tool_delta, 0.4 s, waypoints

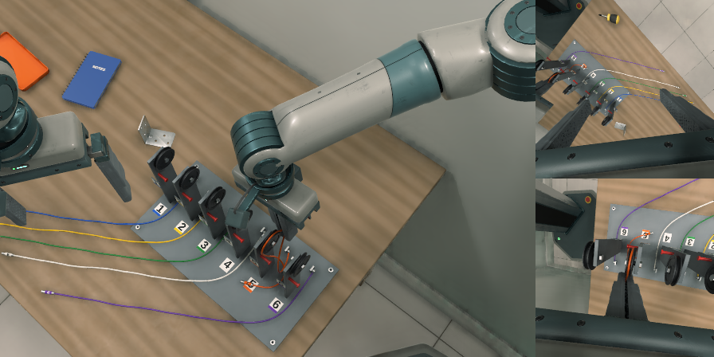R -3 880 313, 12 99 -10, -76 16 63, 2. L -283 651 274, 0 100 0, -97 0 -23, 128. Camera 1041, -4 91 42, 100 4 0

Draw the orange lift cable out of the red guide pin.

R466505513501491499498 L500500500500500500500
